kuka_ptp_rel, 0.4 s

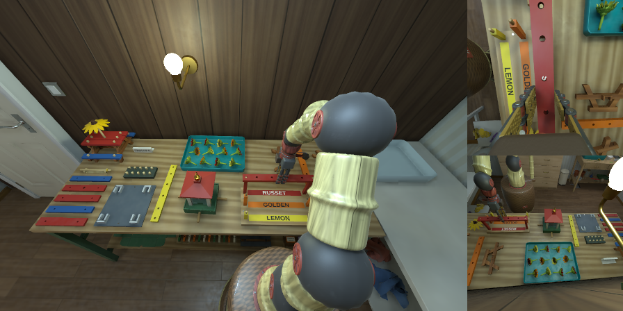R joints 30 4 31 103 1 41 -100, 454 -246 184, 1 0 -100, 93 -36 1, 39. Torso joints 236. Base. Camera 50 161 927, 63 -24 -74, -35 -94 0

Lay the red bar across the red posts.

PTP_REL {A1 -0.05, A2 0.31, A3 0.17, A4 -0.11, A5 -0.13, A6 -0.29, A7 0.14}
GRIP(56.4)
